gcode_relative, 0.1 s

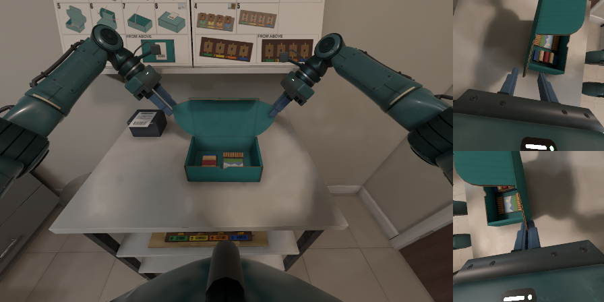R 597 -150 169, -1 56 -83, 100 2 0, 2. L 594 173 189, -1 -58 -82, -100 0 1, 40. Base. Head 0 42. Camera 113 0 436, 74 0 -67, 0 -100 0

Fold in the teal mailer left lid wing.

T1 G91 G1 X0.0 Y0.0 Z0.0 A0.0 B0.0 C0.0 S0.3
T2 G91 G1 X0.1 Y-4.1 Z-5.7 A0.0 B0.0 C0.0 S0.3
